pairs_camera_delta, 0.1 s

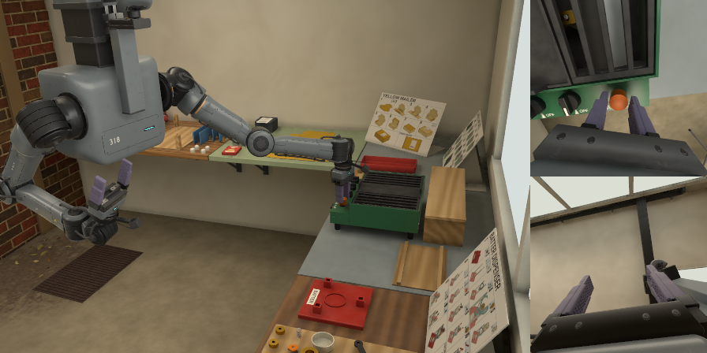R -384 -8 1246, 34 -75 -56, 39 -43 81, 94. L 302 82 1910, 4 93 37, -63 32 -71, 37. Base. Camera 932, -5 -92 -38

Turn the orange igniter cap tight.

R: position x=+0 y=+0 z=+0 | L: position x=+0 y=-1 z=+0 rotation rx=-0.7 ry=-14.8 rz=-6.0 grip=-15 | base forward=+0 left=+0 turn_left=+0.0
